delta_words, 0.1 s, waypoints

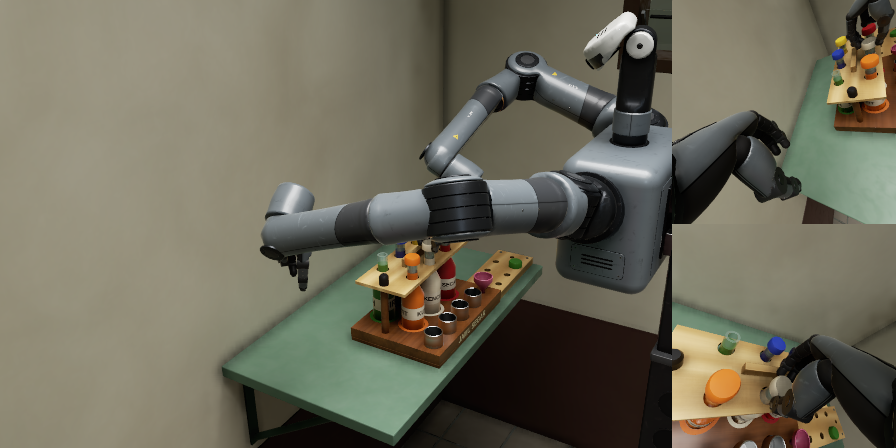R 174 748 1524, 0 100 2, -43 -2 90, 30, tips 16 24 124, 26 69 125, 6 71 125, -13 40 63. L -108 693 1290, 0 100 0, 18 0 -98, 45, tips 17 -16 124, 26 -78 125, 6 -77 124, -13 -40 66. Base. Camera 960, -2 41 91, 100 5 0

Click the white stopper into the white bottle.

R up 4 close 15t501505500i500497500m500498499r500501501 L right 1 cw 1 open 1t499500499i500500500m500500500r500500500 B500500500
